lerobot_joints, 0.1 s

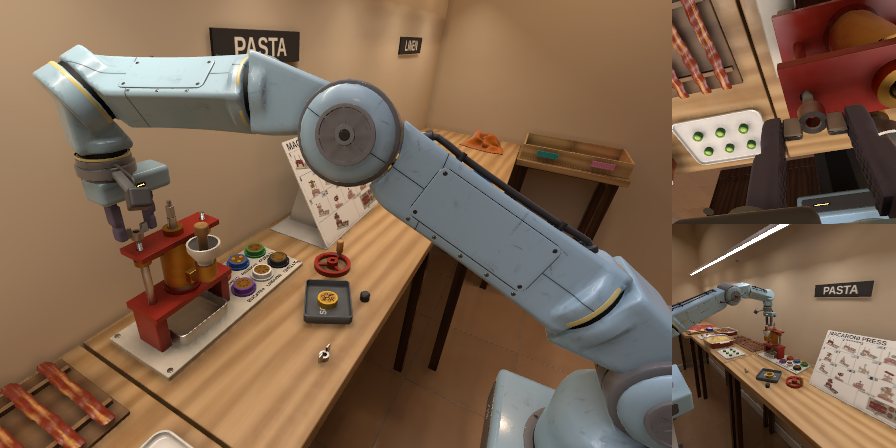R joints -5 57 16 40 -46 103 -15, 732 121 246, -1 0 -100, -3 -100 0, 37. Torso joints 585. Base. Camera 266 385 528, 38 -79 -48, -88 -46 7
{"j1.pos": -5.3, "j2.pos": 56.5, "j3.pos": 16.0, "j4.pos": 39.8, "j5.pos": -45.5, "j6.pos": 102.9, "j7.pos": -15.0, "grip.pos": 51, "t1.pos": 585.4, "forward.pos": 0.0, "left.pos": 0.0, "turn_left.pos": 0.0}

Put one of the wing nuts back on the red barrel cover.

{"j1.pos": -5.1, "j2.pos": 56.5, "j3.pos": 16.2, "j4.pos": 40.7, "j5.pos": -45.1, "j6.pos": 101.7, "j7.pos": -14.3, "grip.pos": 0, "t1.pos": 585.4, "forward.pos": 0.0, "left.pos": -0.1, "turn_left.pos": 0.0}
